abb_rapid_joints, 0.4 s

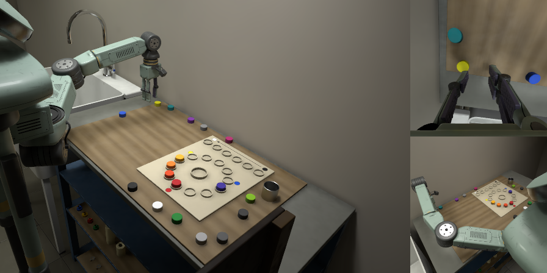R joints -59 104 81 67 80 103 70, 787 250 70, 0 -1 -100, -99 -17 0, 42. Torso joints 579. Base. Camera -28 -850 678, 64 58 -51, 71 -70 9
MoveAbsJ [-58.6,103.8,81.4,66.7,80.1,103.1,69.8], vmax, fine, tool0;
g_MoveTo 42.2;
Set_torso [579.0];
Set_base [0.0,0.0,0.0];

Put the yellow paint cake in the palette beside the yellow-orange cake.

MoveAbsJ [-54.6,103.9,82.6,60.0,81.1,103.1,72.7], vmax, fine, tool0;
